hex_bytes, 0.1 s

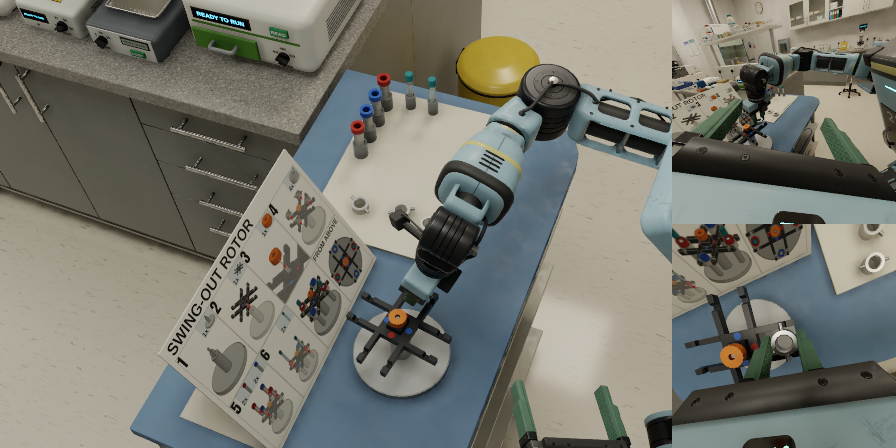R -3 1268 773, -24 96 17, 56 0 83, 33. L 171 1070 482, -10 7 99, 93 37 7, 110. Base. Camera 2296, -9 81 58, 99 11 0

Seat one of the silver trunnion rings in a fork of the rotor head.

7ED80383D800800800C5A800800800800800800000800800800
